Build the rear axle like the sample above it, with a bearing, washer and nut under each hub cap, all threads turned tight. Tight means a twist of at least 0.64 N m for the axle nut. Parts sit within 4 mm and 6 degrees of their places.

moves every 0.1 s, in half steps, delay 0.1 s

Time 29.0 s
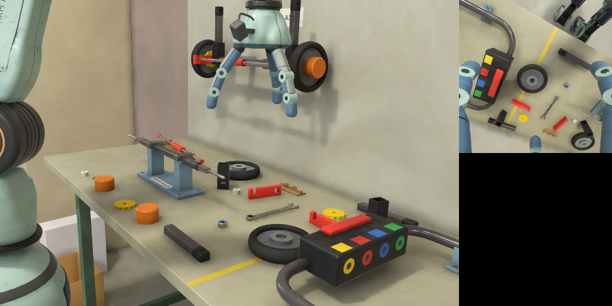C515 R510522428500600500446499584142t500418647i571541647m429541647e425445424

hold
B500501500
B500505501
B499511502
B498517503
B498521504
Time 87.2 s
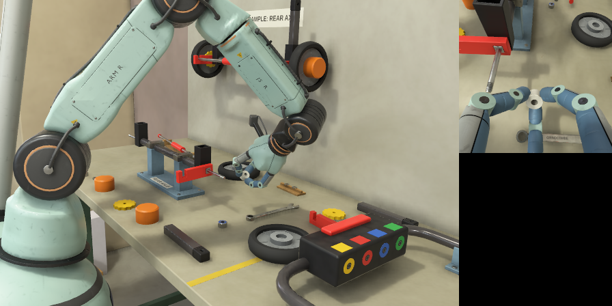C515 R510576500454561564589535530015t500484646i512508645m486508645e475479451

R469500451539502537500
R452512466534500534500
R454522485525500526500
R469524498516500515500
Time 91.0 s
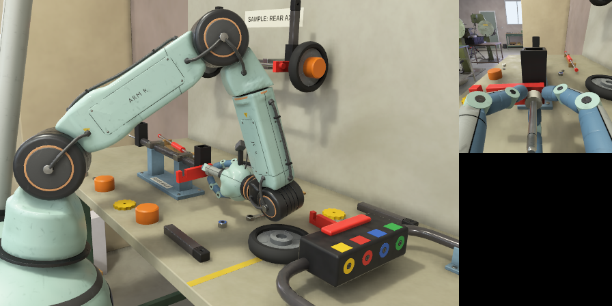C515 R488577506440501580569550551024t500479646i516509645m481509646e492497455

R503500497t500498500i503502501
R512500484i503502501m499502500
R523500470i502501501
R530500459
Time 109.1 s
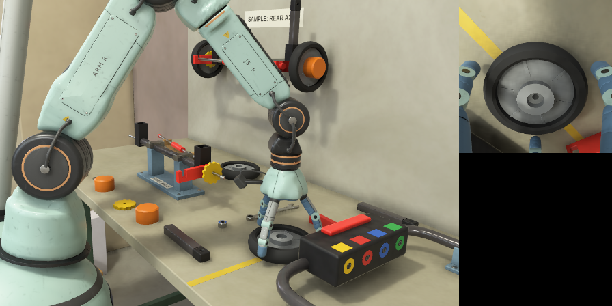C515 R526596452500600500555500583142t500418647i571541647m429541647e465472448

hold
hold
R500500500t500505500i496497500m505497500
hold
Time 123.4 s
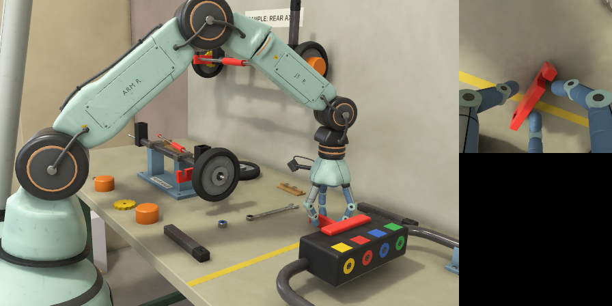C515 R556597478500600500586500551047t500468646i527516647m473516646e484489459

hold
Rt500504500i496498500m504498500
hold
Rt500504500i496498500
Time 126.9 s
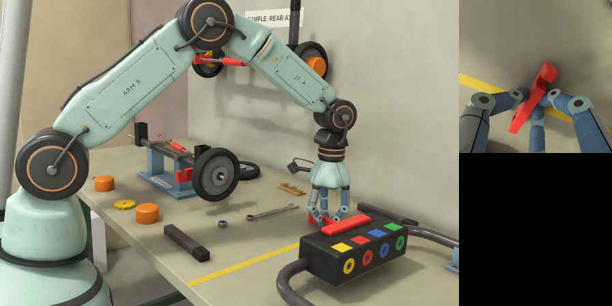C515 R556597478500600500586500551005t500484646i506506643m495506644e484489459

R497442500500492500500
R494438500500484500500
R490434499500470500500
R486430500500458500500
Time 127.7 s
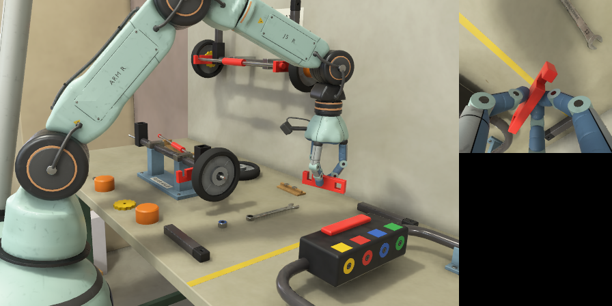C515 R552570478500600500558500581005t500484646i506506643m495506644e473479456

R483432501500452500500
R486434500499454501500
R489448500499464501500
R492466500500476500500
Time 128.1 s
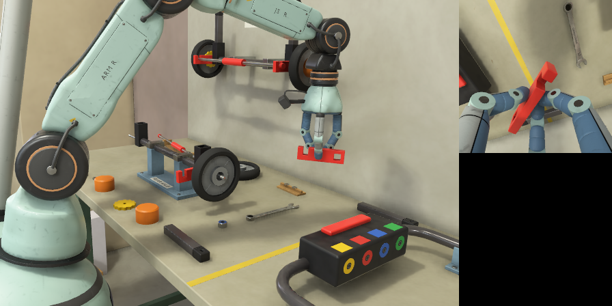C515 R548554479500600500524500597005t500484646i506506643m495506644e467474454

R497482500500488500500
R500494500
hold
hold
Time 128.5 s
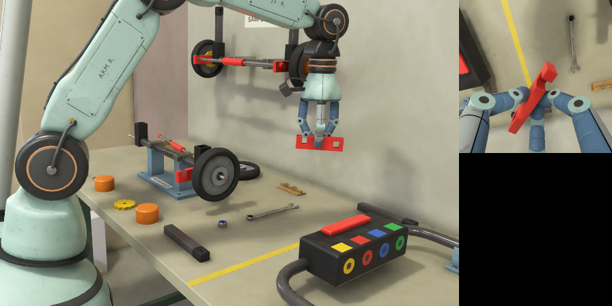C515 R547550479500600500513500599005t500484646i506506643m495506644e465473454

hold
B499502500
B499504500
B499506500
B498508500
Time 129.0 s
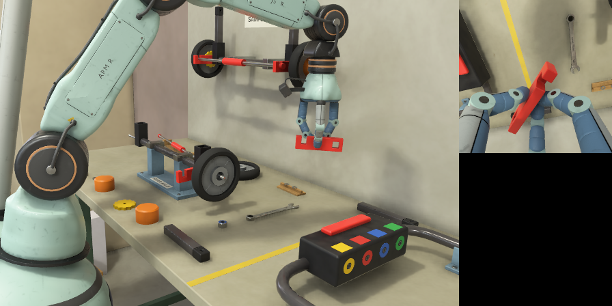C515 R547550479500600500513500599005t500484646i506506643m495506644e465473454

R500500500 B497511500
B496514500
B495516500
B495518500
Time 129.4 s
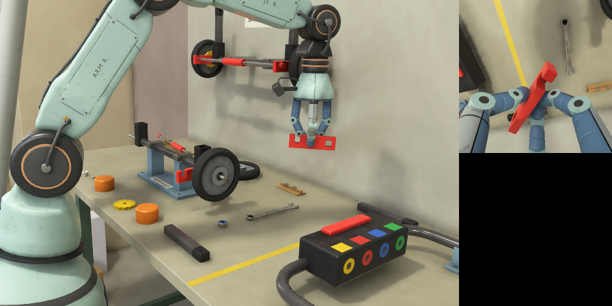C515 R542550483500600500513500599005t500484646i506506643m495506644e459473458

B495520500
B494523500
B493525500
B493526500
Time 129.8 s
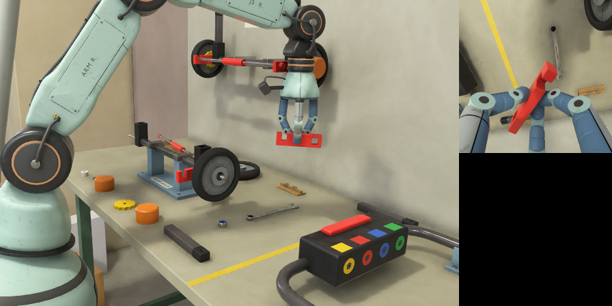C515 R535550489500600500513500599005t500484646i506506643m495506644e451473465

B493528500
B492530500
B491532500
B491533500
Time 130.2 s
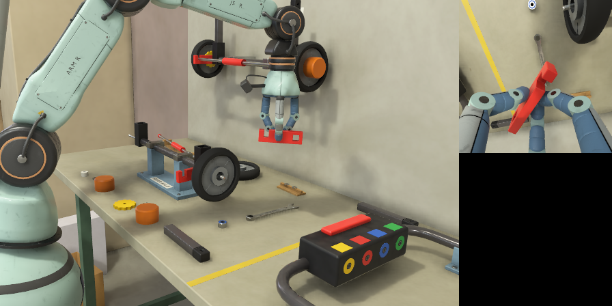C515 R526550496500600500513500599005t500484646i506506643m495506644e444473471

B491534499
B490536499
B490536500
B490537500
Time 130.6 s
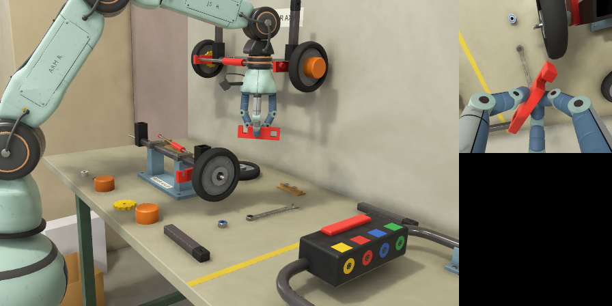C515 R514550505500600500513500599005t500484646i506506643m495506644e431473480

B490538500
B490538500
B489539500
B489540500
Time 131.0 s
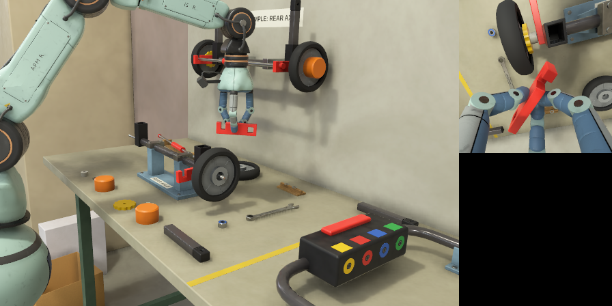C515 R498550517500600500513500599005t500484646i506506643m495506644e414473494

B489540500
B490539500
B490538500
B490538500
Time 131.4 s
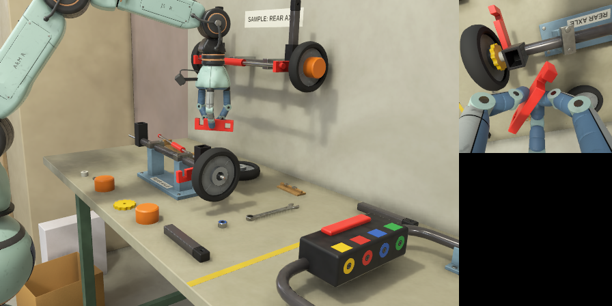C515 R485550527500600500513500599005t500484646i506506643m495506644e403473503

B490538500
B490538500
B490537500
B490536499
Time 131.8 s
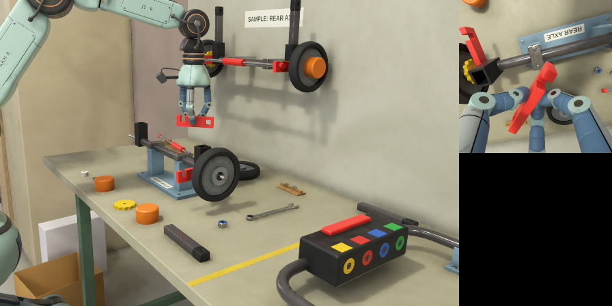C515 R472550538500600500513500599005t500484646i506506643m495506644e390473513

B490535499
B491533500
B491532500
B492530500
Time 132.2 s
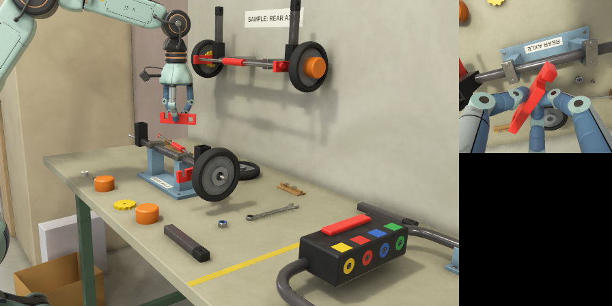C515 R459550548500600500514500599005t500484646i506506643m495506644e377473523

B492529500
B493527500
B493525500
B494523500
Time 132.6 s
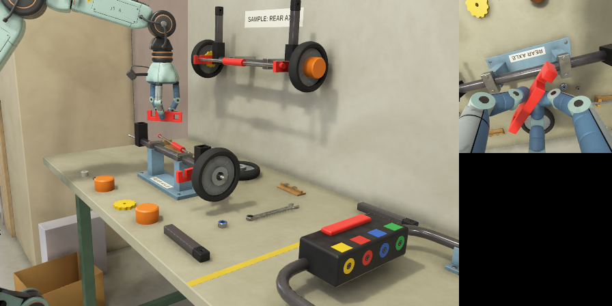C515 R448550557500600500514500599005t500484646i506506643m495506644e364473533

B494521500
B495519500
B496517500
B496514500
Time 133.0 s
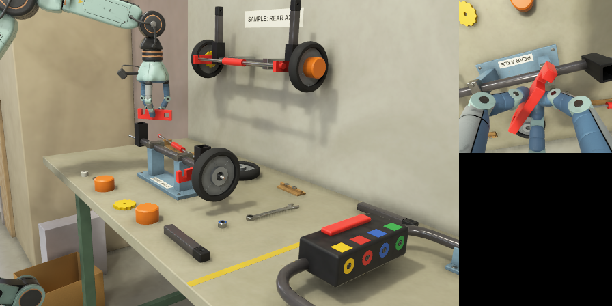C515 R441550562500600500514500599005t500484646i506506643m495506644e359473538

B497511500
B497509500
B498507500
B499505500
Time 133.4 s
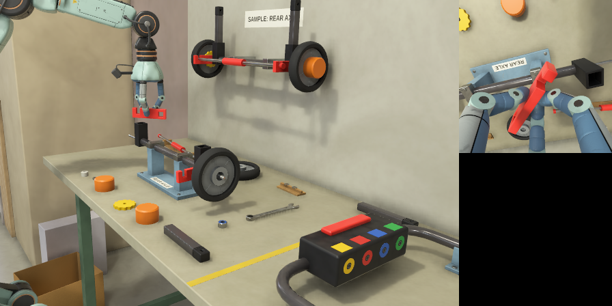C515 R437550566500600500514500599005t500484646i506506643m495506644e355473541

hold
B501503500
B502509500
B505517500
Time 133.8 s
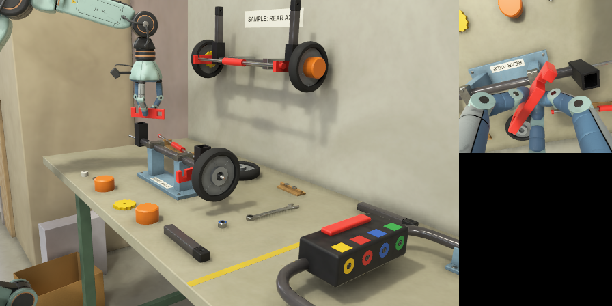C515 R436550567500600500514500599005t500484646i506506643m495506644e353473542

B507525500
B508529500
B508531500
B509532500
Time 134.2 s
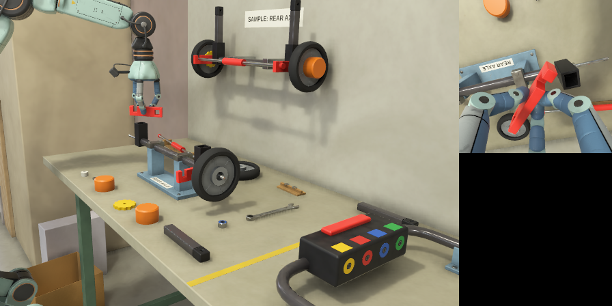C515 R432550577500600500514500599005t500484646i506506643m495506644e350473552

B509531500
B508527500
B506521500
B504514500
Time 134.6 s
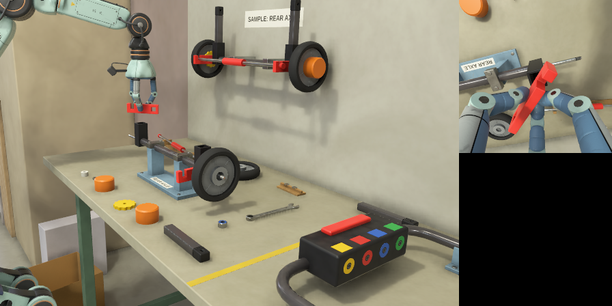C515 R427550590500600500514500599005t500484646i506506643m495506644e345473565

B501507500
hold
hold
hold
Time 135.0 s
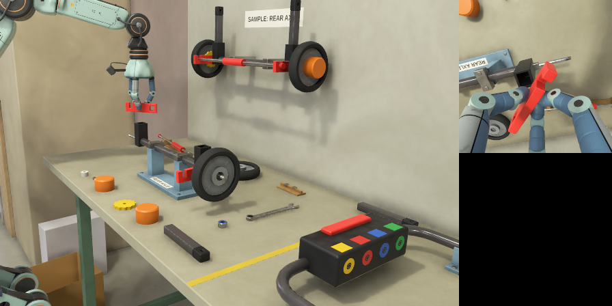C515 R426550593500600500514500599005t500484646i506506643m495506644e343473569

hold
hold
hold
R478494512500486500500
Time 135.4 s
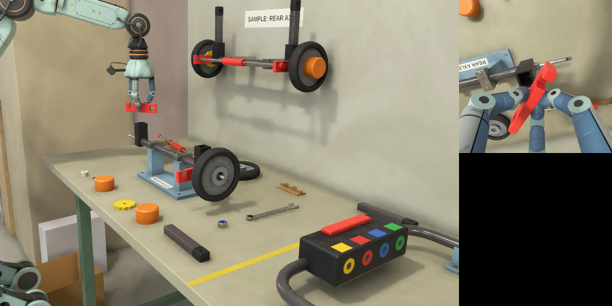C515 R426550593500600500514500599005t500484646i506506643m495506644e343473568

R456492527500472500500
R433506536500460500500
R424524538500452500500
R425542537499448501500
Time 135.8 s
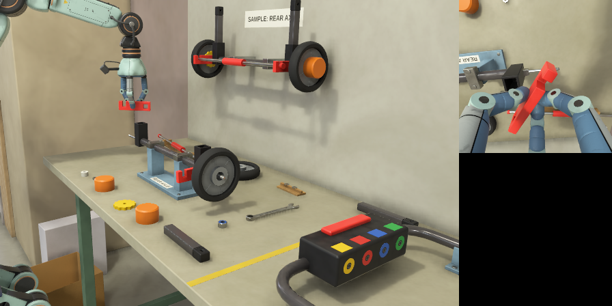C515 R417550598501600500495500600005t500484646i506506643m495506644e337469568

R430558534499446501500
R449576526500446500500
R467584515501450501500
R485574505501466501500
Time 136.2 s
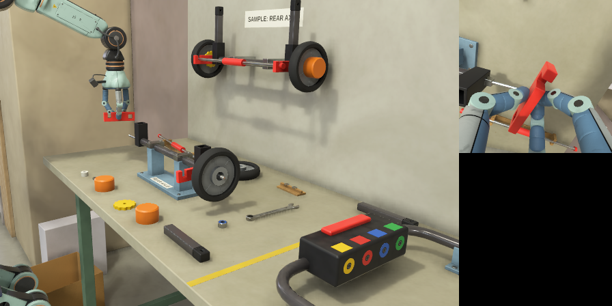C515 R402562605501600500456501590005t500484646i506506643m495506644e330467569

R497556497500482500500
R501530496
R500508497500498500500
R500500500
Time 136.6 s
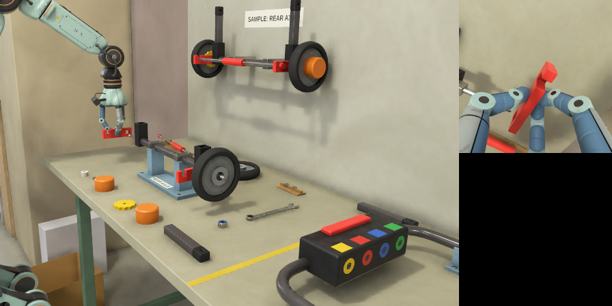C515 R400575605501600500441500581005t500484646i506506643m495506644e333468571

hold
R501502499
R505508494498502496500
R512514490497504492500
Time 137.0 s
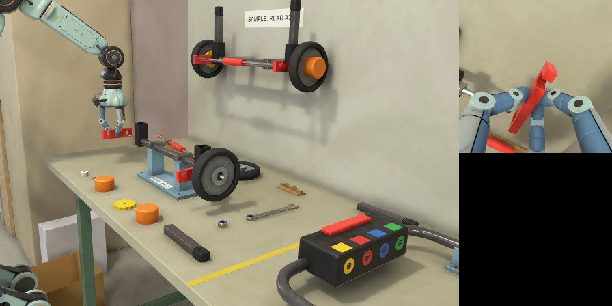C515 R401575605500600500441500580005t500484646i506506643m495506644e333469571

R520510478
R527502465500500500500
R530500459503498503500
R531498458504496501500
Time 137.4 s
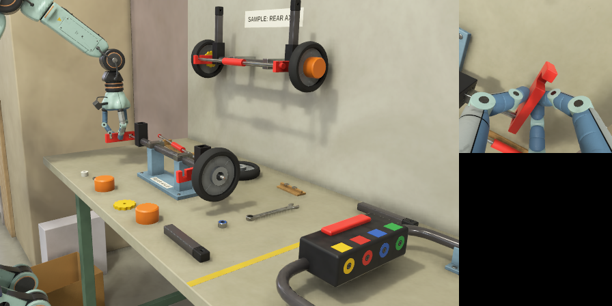C515 R405577600503600499442503581005t500484646i506506643m495506644e335469570

R527498459507494504500
R523498464509494508500
R517498472507496507500
R512498481
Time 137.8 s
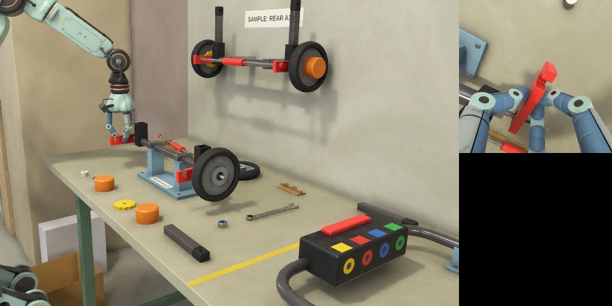C515 R411576592500600504439496579005t500484646i506506643m495506644e339470568

R508500488501498501500
R506502497
R506504500
R504504501
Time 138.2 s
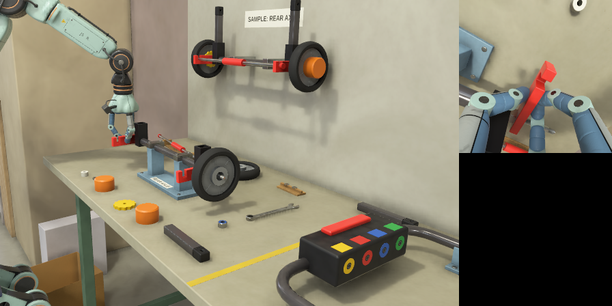C515 R413576589498600507438493578005t500484646i506506643m495506644e341471567

R501502501496504496500
R501500501493506493500
R500500503488506492500
R499500501488506492500
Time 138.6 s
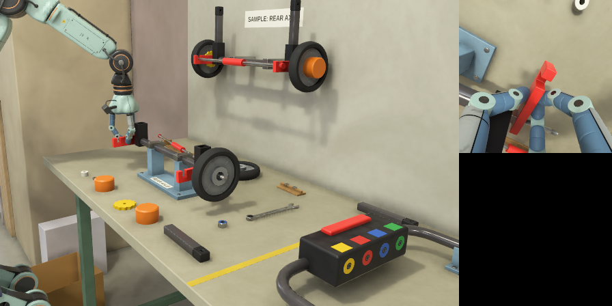C515 R413577589500600504439497580005t500484646i506506643m496506644e340471567

R500500500494504495500
hold
hold
hold
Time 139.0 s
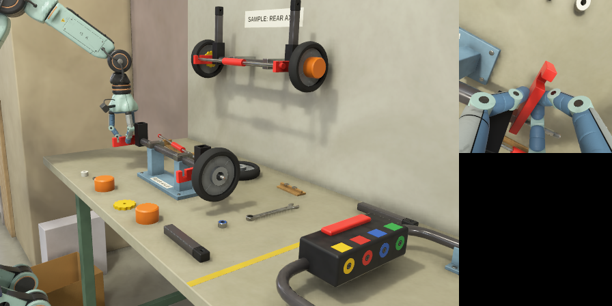C515 R413577589504600498442504581005t500484646i506506643m496506644e339470568

R503500497
R505500491
R507500490
R505500491
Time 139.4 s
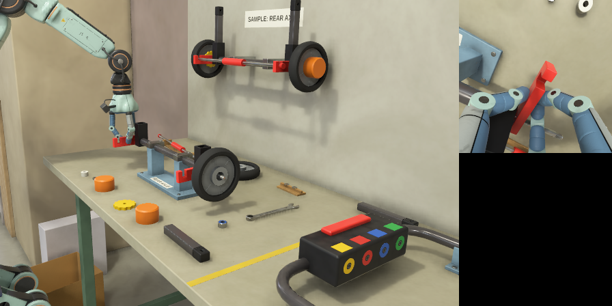C515 R414577588504600499442504581005t500484646i506506643m496506644e339471568

R504500496
R503500497
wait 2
R501500499t500513494i487491491m514490490
R500500500t500499500i499500500m501500500
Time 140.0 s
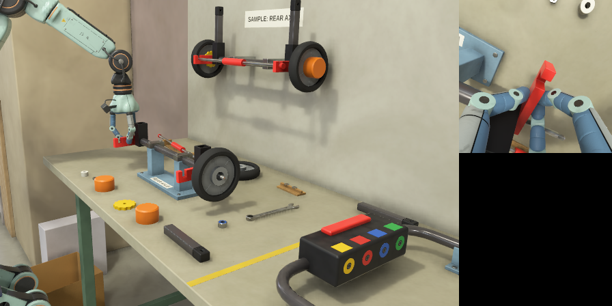C515 R414577587504600499442503581005t500484646i506506643m496506644e340471568

Rt500498500i502501500m498501500
Rt500496500i503502500m497502500
Rt500490500i511505500m487506500
Rt500488500i513505502m483506501
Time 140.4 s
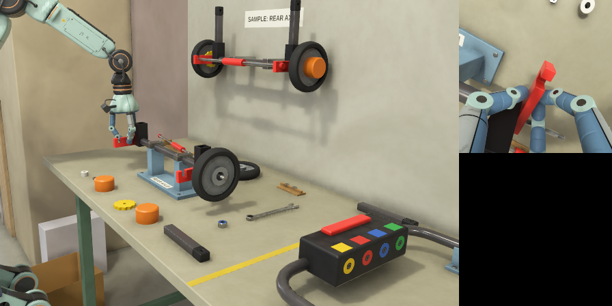C515 R414577587504600498442504581012t500480646i509508644m493509645e340471568

Rt500494500i512505502m483505501
Ri508503502m491502501
Rt500502501
R499496501
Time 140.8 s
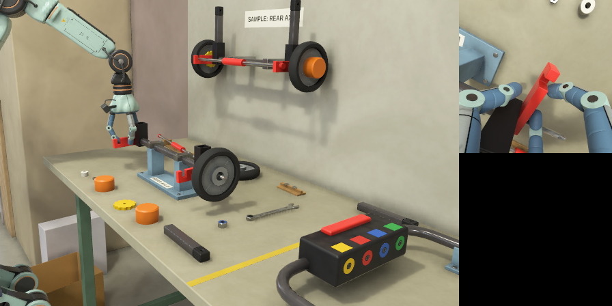C515 R414577587504600498442504581037t500472646i522513646m477514646e340471568

R499480501
R500460500
R500454500
R500460500
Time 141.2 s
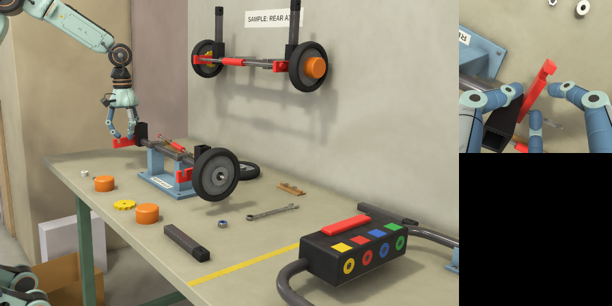C515 R414571588504600499442504581038t500473647i523513646m477514646e338470567

R500476500
hold
hold
hold
R479498494500508500500t500498499i502501500m498501500
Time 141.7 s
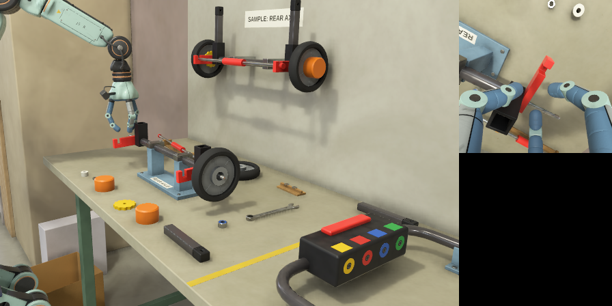C515 R414567588504600499442504581038t500473647i523513646m477514646e336468566

R456494486500516500500
R436496478501520501500t500498500i502501500
R425506472503524503500
R425524466502528504500
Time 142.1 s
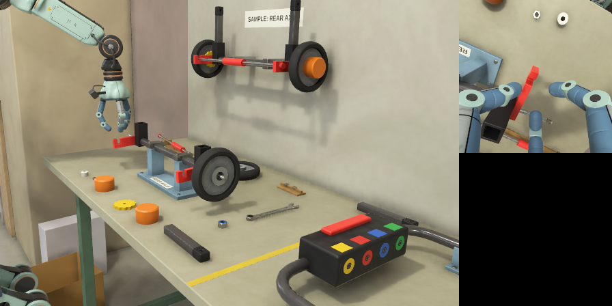C515 R406566585504600499450503587041t500472646i524514646m475515646e328465564

R431542463500530503500
R441556461501530501500
R449562458503528503500
R463566457502526504500
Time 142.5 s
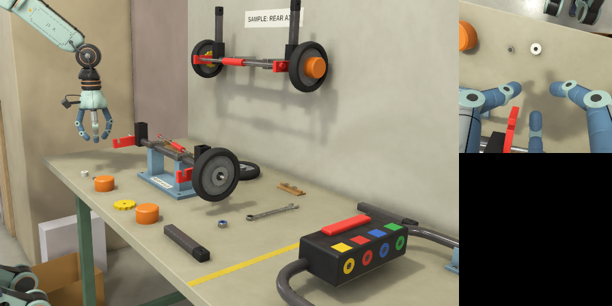C515 R391575577502600499471501596042t500471647i525515646m475515646e320462562

R480566463500524503500
R491558475500516503500
R495542487499508501500
R497522494
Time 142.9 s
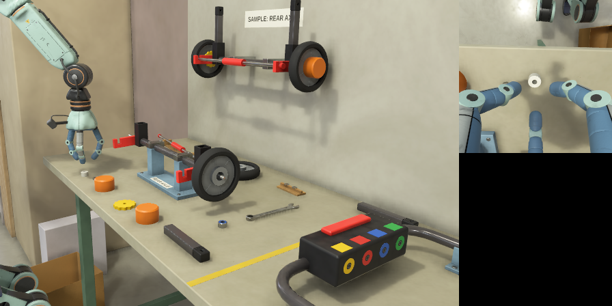C515 R385589569500600500487500599042t500471647i525515646m475515646e325464562

R499506499
R500500500
hold
R501504501
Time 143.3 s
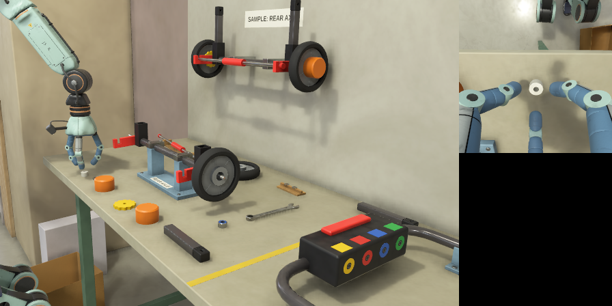C515 R385592568500600500489500599042t500471647i525515646m475515646e327464562

R500520503
R499534501
R499536501
R500530500
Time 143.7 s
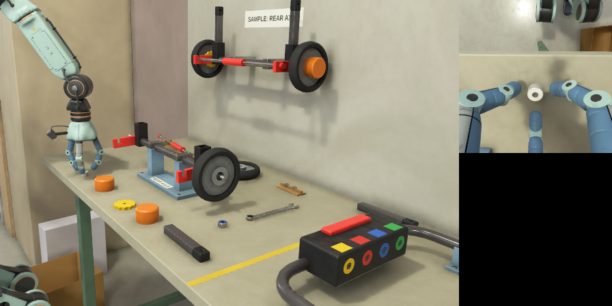C515 R384597568500600499489501599042t500471647i525515646m475515646e330466563

R500516500
hold
Rt500505500i497498501m503498501
hold
